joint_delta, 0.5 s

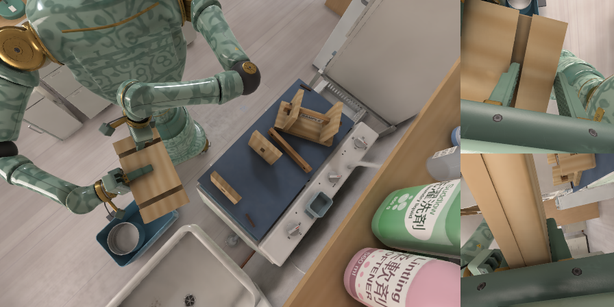R joints 48 51 -57 99 -42 59 -17, 447 -98 1088, 0 100 0, -2 0 -100, 26. L joints 92 8 -79 109 -123 98 -20, 344 -96 1107, 0 -34 -94, -100 0 0, 47. Torso joints 379. Base. Camera 672 12 1776, -23 20 -95, 45 89 7

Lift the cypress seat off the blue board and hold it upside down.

R500500501500502501500490 L530499521493522521501508 B500500500
